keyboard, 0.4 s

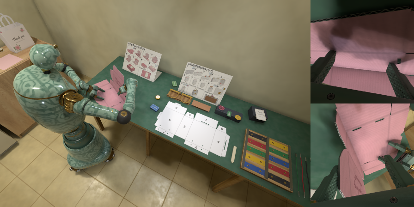R -243 945 868, -46 83 32, -78 -21 -59, 76. L -468 1091 964, 73 68 9, -13 0 99, 91. Base. Camera 1109, 3 78 62, 100 -3 0

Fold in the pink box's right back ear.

R> d64 f38 w14 k1 e2 j12 x4
